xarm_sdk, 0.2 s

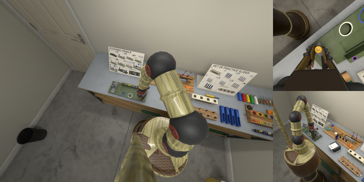R 355 265 53, 0 0 -100, 54 84 0, 25. Base. Camera 32 214 1014, 37 12 -92, 31 -95 0
arm.set_servo_cartesian([355.5, 265.4, 52.9, 179.9, -0.2, 147.4])
arm.set_gripper_position(161)
base.move(0.0, 0.0, 0.0)

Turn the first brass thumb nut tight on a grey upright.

arm.set_servo_cartesian([354.9, 264.7, 52.2, 180.2, -0.3, 118.4])
arm.set_gripper_position(110)
base.move(0.0, -0.1, 0.0)
